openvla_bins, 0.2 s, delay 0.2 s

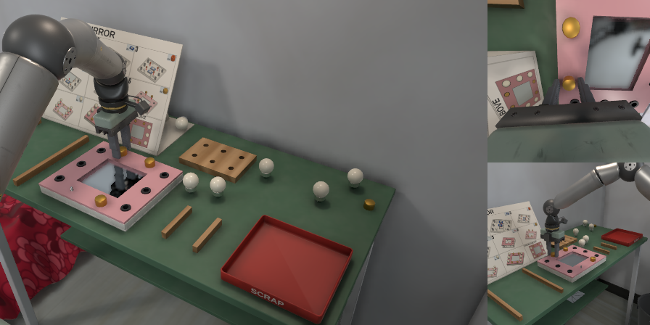R -315 -35 1159, -3 81 58, -38 53 -76, 35. Base. Camera 702, 3 -81 -58

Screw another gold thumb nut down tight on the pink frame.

128 128 128 128 123 124 18 128 128 128
